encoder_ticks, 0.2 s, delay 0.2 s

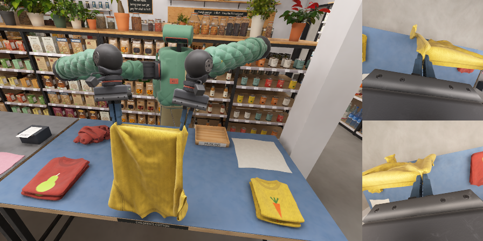R joints 103 52 -85 94 -92 88 -125, 883 -336 410, 33 6 -94, -20 -97 -13, 4. L joints 117 12 -110 72 113 -67 40, 941 -112 410, 26 -21 -94, -29 -95 13, 5. Torso joints 651. Base. Camera 1421 -214 711, -86 16 -49, 16 99 5
3216,2641,1085,3114,999,3047,625,4,3377,2188,800,2870,3336,1288,2501,5,651,0,0,2048

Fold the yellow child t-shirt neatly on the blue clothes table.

3186,2682,1076,3211,1000,3034,683,6,3377,2229,777,2988,3315,1321,2566,6,651,0,0,2048
